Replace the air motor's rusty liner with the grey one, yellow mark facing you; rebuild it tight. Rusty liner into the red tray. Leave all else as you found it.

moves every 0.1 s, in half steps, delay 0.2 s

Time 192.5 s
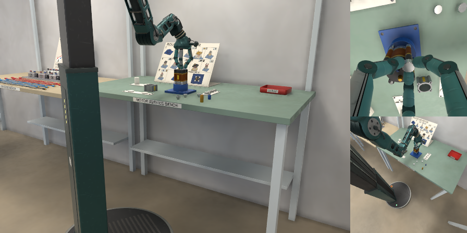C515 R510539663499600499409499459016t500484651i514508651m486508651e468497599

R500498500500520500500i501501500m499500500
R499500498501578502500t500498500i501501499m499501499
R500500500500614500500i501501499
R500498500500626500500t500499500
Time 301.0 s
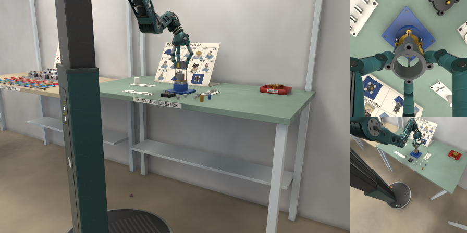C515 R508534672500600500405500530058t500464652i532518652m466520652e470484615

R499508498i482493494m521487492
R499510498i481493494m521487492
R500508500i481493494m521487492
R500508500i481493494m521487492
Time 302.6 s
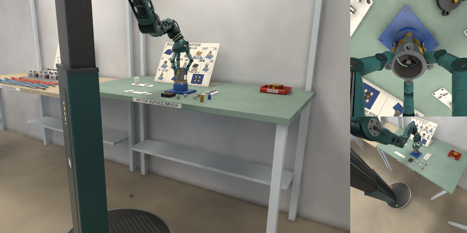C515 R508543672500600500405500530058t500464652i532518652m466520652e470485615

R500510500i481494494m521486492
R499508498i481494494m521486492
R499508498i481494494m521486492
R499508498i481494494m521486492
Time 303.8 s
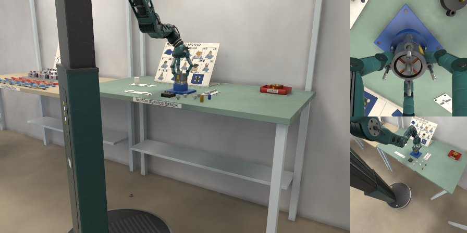C515 R508550672500600500405500530058t500464652i532518652m466520652e470484615

Ri482495494m521486492
R500502500t500509497i486496496m516489495
Rt500503499i495499499m506496499
R499500498t500499500i501500500m499500500
R500498500t500499500
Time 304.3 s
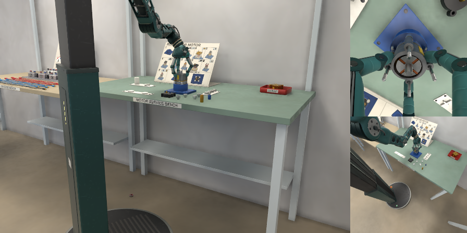C515 R508551672500600500405500530058t500464651i532518652m466520652e470484615

R500498500t500498500i502501500m499501500
Rt500498500i502501500m499501500
R500494500t500495500i505503500m496502500
R500484500t500495501
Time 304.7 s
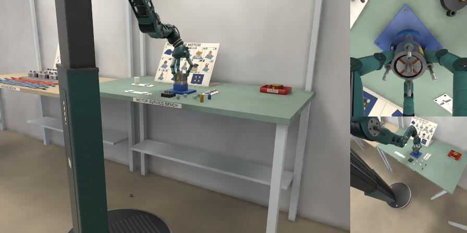C515 R509550672500600500405500530063t500462652i534519652m464521652e470484615

R499468498t500496501m498501500
R499438498m501500500
R499412496500494500500t500503500i498499501m502499500
R498418475500470500500t500509500i493496501m507496500
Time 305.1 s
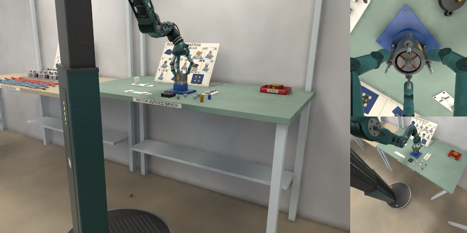C515 R508546672500600500405500530072t500456652i538522652m461523652e470485615

R496440449498444501500t500504500i497498500m504498500
R495468430498428501500t500506499i493496499m508495499
R495486428498422501500t500503500i497498500m502499500
R497498440498436501500t500504500i496498500m504498500
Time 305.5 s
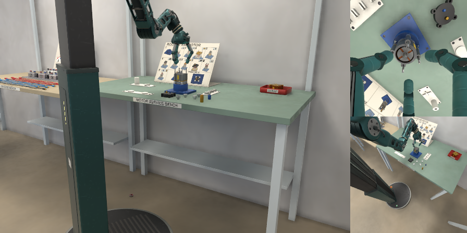C515 R508531666500600500400500505061t500462653i534519652m465520652e468490609

R500500462500458500500t500502500i497498500m503498500
R501502483500478500500t500509498i489493497m512493497
Rt500501500i499500500m502499500
Rt500498501
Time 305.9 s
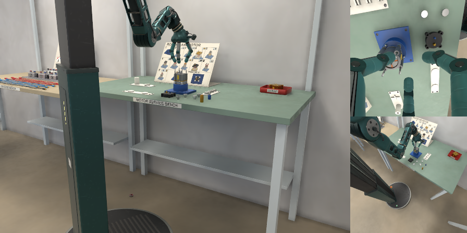C515 R507530655500600500406500466050t500467652i529517652m470517652e466499595

hold
R498500501m498501501
B500500502
B500500507
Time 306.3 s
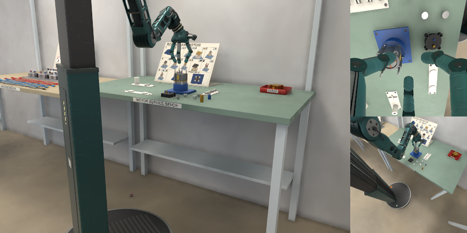C515 R507530655500600500406500465049t500467653i528516652m472516652e466500594

B500500516
B500500524
R498500501 B500500531
B500500538
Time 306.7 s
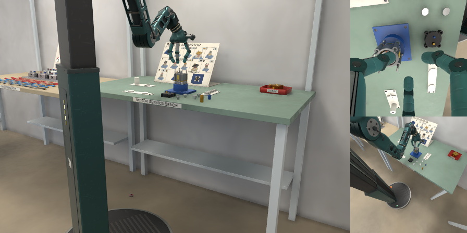C515 R504530657500600500407500462050t500467653i529516652m471517653e465500594

B500500545
R498500501500498500500 B500500551
B500500556
B500500562
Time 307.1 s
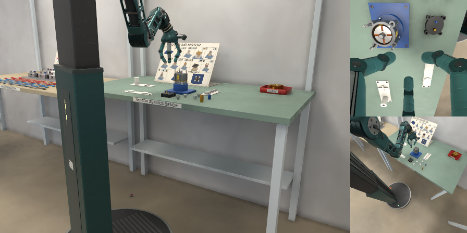C515 R491530664500600500412500452050t500467653i529516652m471517653e460500598

B500500567
B500500572
B500500577
B500500581
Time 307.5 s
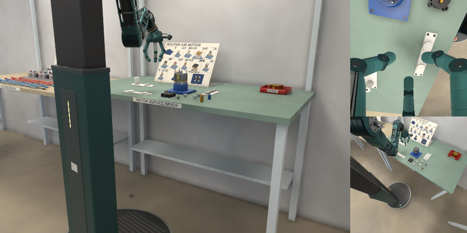C515 R469530673500600500423500436050t500467653i529516652m471517653e451500601

B500500584
B500500585
R497498499 B500500588
B500500590
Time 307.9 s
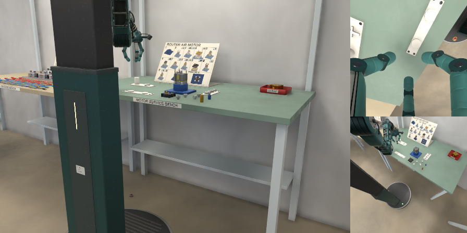C515 R440530678500600500439500420050t500467653i529516652m471517653e439500604

B500500591
B500500590
B500500589
B500500588
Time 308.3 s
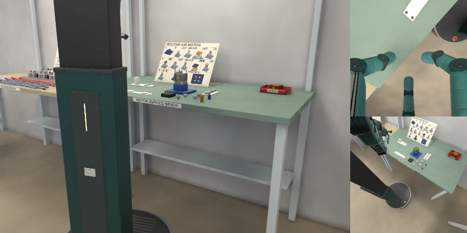C515 R406530675500600500461500408050t500467653i529516652m471517653e424500604

B500500587
B500500585
B500500582
B500500578
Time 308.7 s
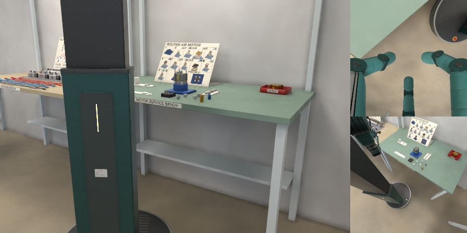C515 R379530667500600500482500402050t500467653i529516652m471517653e411500600

R503500501 B500500574
B500500569
B500500564
B500500559
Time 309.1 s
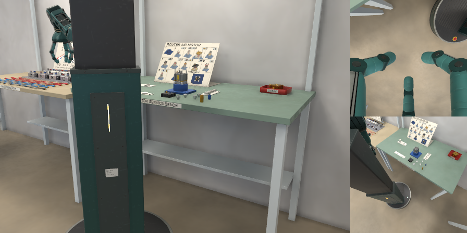C515 R352530650500600500507500400050t500467653i529516652m471517653e400500594

B500500553
B500500546
B500500539
R501500502 B500500533
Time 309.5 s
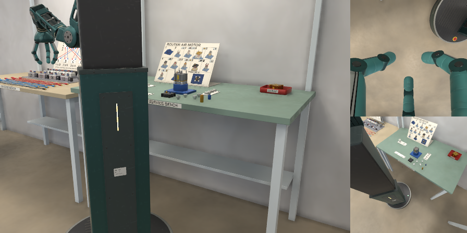C515 R338530637500600500522500402050t500467653i529516652m471517653e392500588

B500500526
B500500519
B500500511
R503500501
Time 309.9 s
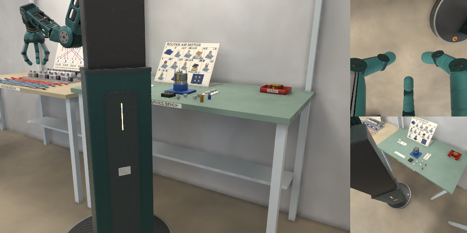C515 R329530627500600500532500405050t500467653i529516652m471517653e389500584

hold
hold
hold
hold
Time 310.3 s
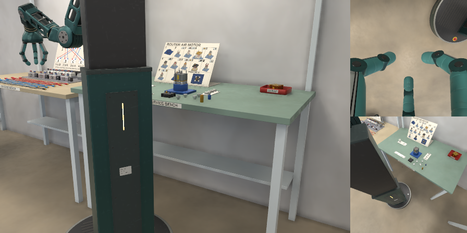C515 R328530625500600500533500406050t500467653i529516652m471517653e388500583

hold
R500502500
R500508500e500508500
R500514500e500516500
R500520500e500522500
R500526500e500528500
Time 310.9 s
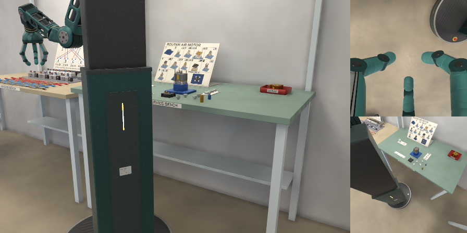C515 R328531625500600500533500406050t500467653i529516652m471517653e388500583

R500534500e500536500
R500542500e500542500
R500546500e500544500
R500552500e504546499
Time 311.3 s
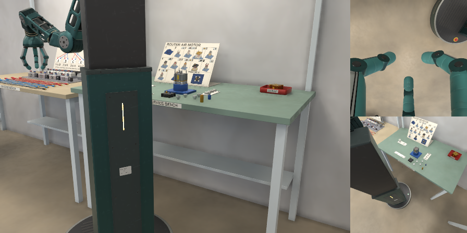C515 R328536625500600500533500406050t500467653i529516652m471517653e388506583

R500554500e504546499
R500550500e502544499
R500544500e500544500
R500544500e500544500
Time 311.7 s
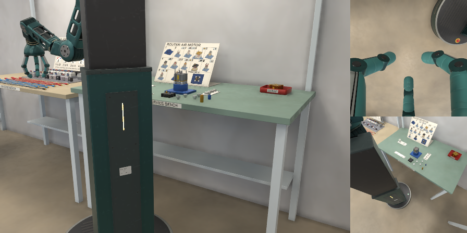C515 R328547625500600500533500406050t500467653i529516652m471517653e389515583

R500544500e500544500
R500542500e500544500
R500542500e500544500
R500544500e500544500
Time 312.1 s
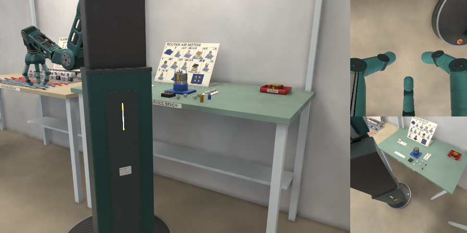C515 R328556625500600500533500406050t500467653i529516652m471517653e389524583

R500542500e500544500
R500544500e500544500
R500544500e500544500
R500542500e500544500
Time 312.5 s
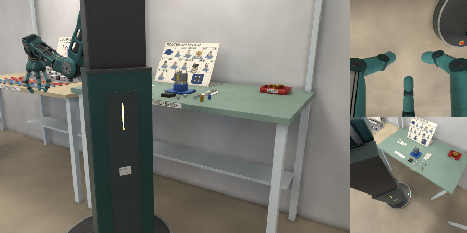C515 R328564625500600500533500406050t500467653i529516652m471517653e389533583

R500544500e500544500
R500544500e500544500
R500544500e500544500
R500542500e500544500
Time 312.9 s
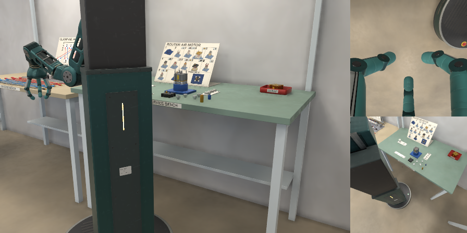C515 R328574625500600500533500406050t500467653i529516652m471517653e389542583

R500542500e500544500
R500544500e500544500
R500544500e500544500
R500544500e500544500
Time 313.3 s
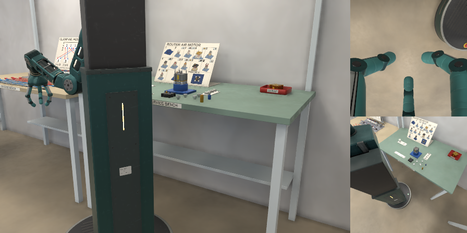C515 R328583625500600500533500406050t500467653i529516652m471517653e389551583

R500544500e500544500
R500544500e500544500
R500542500e500544500
R500542500e500544500
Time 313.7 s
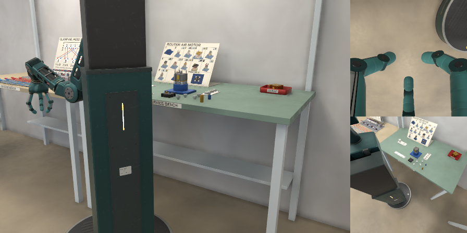C515 R328592625500600500533500406050t500467653i529516652m471517653e389560583

R501544502e500544500
R501546502e500544500
R500546500e500544500
R500542500e500544500
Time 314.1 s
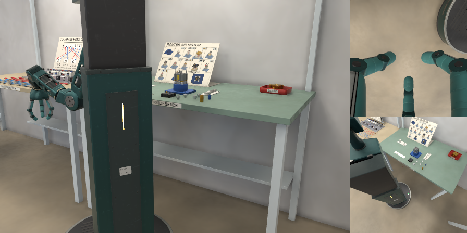C515 R328601625500600500533500406050t500467653i529516652m471517653e389569583

R500542500e500544500
R500542500e500544500
R500544500e500544500
R500544500e500544500
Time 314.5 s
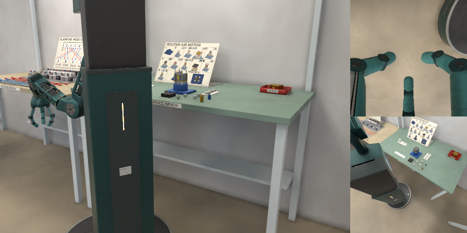C515 R328609626500600500533500406050t500467653i529516652m471517653e389578583

R500544500e500544500
R500542500e500544500
R500542500e500544500
R500540500e498544501
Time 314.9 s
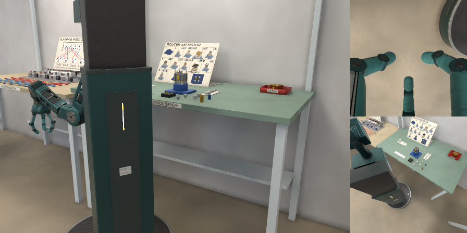C515 R328619626500600500533500406050t500467653i529516652m471517653e389587583

R500534500e496544501
R500526500e496536501
R500520500e498524501
R500514500e500512500
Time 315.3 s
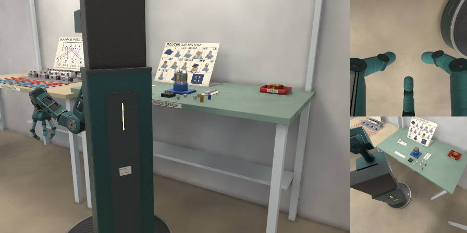C515 R328627626500600500533500406050t500467653i529516652m471517653e388596583

hold
hold
hold
R502504499
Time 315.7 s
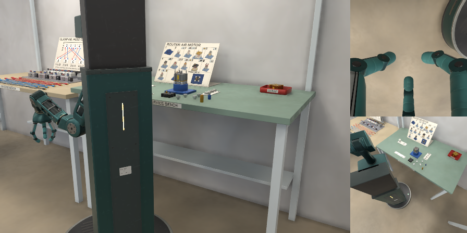C515 R328630626500600500533500406050t500467653i529516652m471517653e388600583

R502506499e502506499
R500512500e500514500
R500520500e500520500
R500526500e500528500
R500532500e500534500
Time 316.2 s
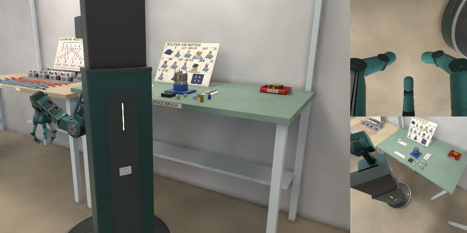C515 R328631626500600500533500406050t500467653i529516652m471517653e388601583

R500540500e500540500
R500546500e500542500
R500552500e504546499
R500554500e504546499
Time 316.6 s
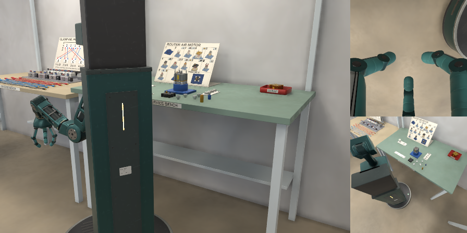C515 R328637626500600500533500406050t500467653i529516652m471517653e388608583

R500550500e502546499
R500548500e502546499
R500544500e500544500
R500544500e500544500
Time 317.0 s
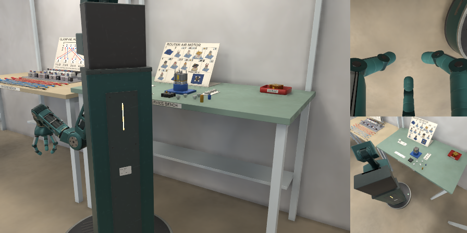C515 R328648626500600500533500406050t500467653i529516652m471517653e389617583

R500542500e500544500
R500544500e500544500
R500542500e500544500
R500544500e500544500
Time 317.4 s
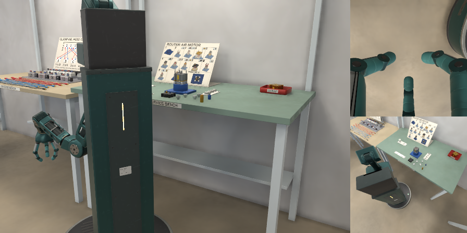C515 R328658625500600500533500406050t500467653i529516652m471517653e389626583

R500542500e500544500
R500542500e500544500
R500544500e500544500
R500544500e500544500
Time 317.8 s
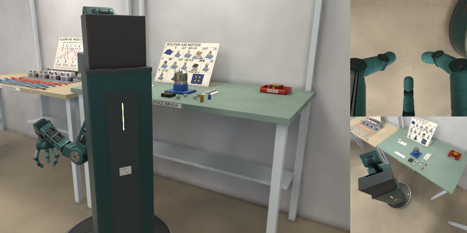C515 R328667625500600500533500406050t500467653i529516652m471517653e389635583

R500544500e500544500
R500542500e500544500
R500546500e500544500
R500544500e500544500
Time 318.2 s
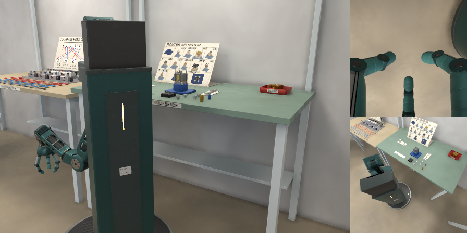C515 R328675625500600500533500406050t500467653i529516652m471517653e389644583

R500544500e500544500
R500542500e498544501
R500546500e500544500
R500544500e500544500
